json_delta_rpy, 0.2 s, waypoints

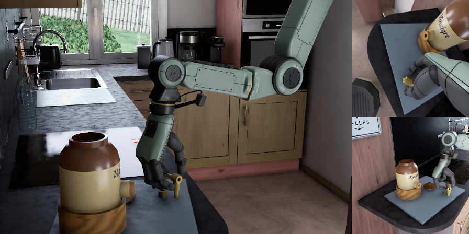R 497 262 72, -35 -36 -87, 61 62 -50, 32, tips 20 31 148, 31 83 150, 8 82 149, -13 49 79. Camera 440 1354 514, 5 -97 -26, -100 -5 0

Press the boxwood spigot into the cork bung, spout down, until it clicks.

{"arm": {"position": {"x": -0.1, "y": 0.0, "z": 0.0}, "grip": 0.24, "thumb": {"thumb_x": -0.1, "thumb_y": 2.8, "thumb_z": 0.1}, "index": {"index_x": 0.2, "index_y": -4.2, "index_z": -0.1}, "middle": {"middle_x": 0.0, "middle_y": -3.8, "middle_z": 0.1}, "ring": {"ring_x": 0.1, "ring_y": 0.0, "ring_z": 0.2}}}
